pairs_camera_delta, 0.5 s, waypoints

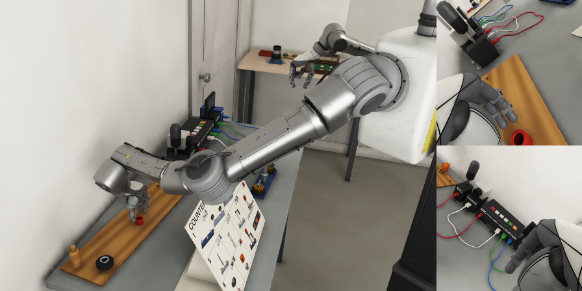R 329 -246 1660, -2 88 48, -99 -10 14, 16, tips 15 28 134, 16 73 135, 7 46 80, -11 43 71. L -261 221 1329, -3 88 48, -31 45 -84, 37, tips 14 -24 134, 26 -77 135, 7 -78 135, -11 -44 71. Base. Camera 1703, 3 -88 -48

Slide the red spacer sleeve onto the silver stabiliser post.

R: position x=+0 y=+0 z=+0 grip=-1 thumb thumb_x=+0 thumb_y=+0 thumb_z=+0 index index_x=+1 index_y=+0 index_z=+0 middle middle_x=+0 middle_y=+0 middle_z=+0 ring ring_x=+0 ring_y=+0 ring_z=+0 | L: position x=+0 y=+15 z=+8 rotation rx=+0.0 ry=+0.0 rz=+0.1 grip=-16 thumb thumb_x=+2 thumb_y=-8 thumb_z=+0 index index_x=+0 index_y=+10 index_z=+0 middle middle_x=+0 middle_y=+8 middle_z=+0 ring ring_x=+0 ring_y=+0 ring_z=-1 | base forward=+0 left=+0 turn_left=+0.0
